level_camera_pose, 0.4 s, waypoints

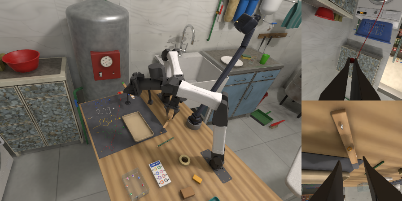R 203 806 814, -26 85 -45, 89 3 -46, 39. L -85 523 689, -95 23 22, -22 4 -97, 8. Camera 854, 5 64 77, 100 -8 0
R551702454474585455589503454039 L479631422405523522478504403008

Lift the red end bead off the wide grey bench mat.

L480608423406500535465501406005
